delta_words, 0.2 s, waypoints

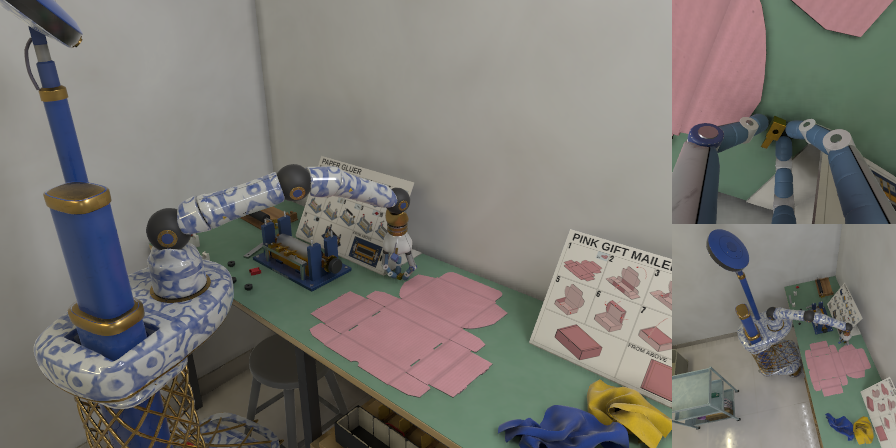R 139 899 1530, 0 100 8, -76 -5 65, 18, tips 0 -27 146, 10 6 147, -10 6 146. Base. Camera 915, -2 43 90, 100 6 0

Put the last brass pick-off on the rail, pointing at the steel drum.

R left 1 away 1 tipaway 0 open 1t500500500i499499500m501499500
